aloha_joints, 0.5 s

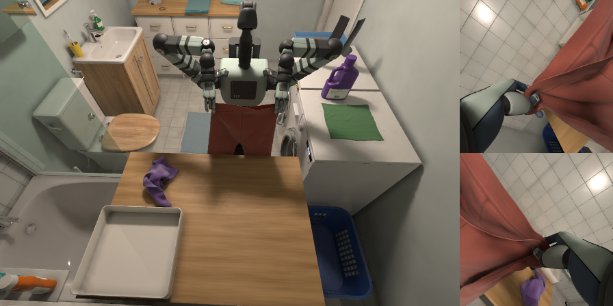R joints 166 42 74 131 75 -17 -6, 379 -147 1136, 21 0 -98, 97 11 21, 0, tips 19 57 94, 18 70 108, 4 31 101, -11 56 102. L joints 163 43 79 130 79 -18 -6, 377 146 1141, 21 -2 -98, -97 9 -21, 0, tips 20 -58 94, 16 -69 108, 5 -29 99, -10 -56 103. Torso joints 639. Base. Camera 1121 -38 1821, -58 -2 -81, -4 100 0
[2.844, 0.754, 1.387, 2.274, 1.376, -0.308, -0.099, 0.00, 0.020, -0.058, 0.094, 0.016, -0.069, 0.108, 0.005, -0.029, 0.099, -0.010, -0.056, 0.103, 2.900, 0.738, 1.300, 2.289, 1.313, -0.305, -0.101, 0.00, 0.019, 0.057, 0.094, 0.018, 0.070, 0.108, 0.004, 0.031, 0.101, -0.011, 0.056, 0.102, 0.639, 0.000, 0.000, 0.000]

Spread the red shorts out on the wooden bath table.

[2.848, 0.755, 1.390, 2.277, 1.378, -0.313, -0.095, 0.00, 0.018, -0.072, 0.082, 0.016, -0.055, 0.107, 0.005, -0.026, 0.098, -0.010, -0.056, 0.103, 2.905, 0.739, 1.303, 2.292, 1.315, -0.309, -0.097, 0.00, 0.018, 0.071, 0.082, 0.017, 0.055, 0.107, 0.005, 0.025, 0.097, -0.011, 0.056, 0.102, 0.639, 0.102, 0.000, 0.000]
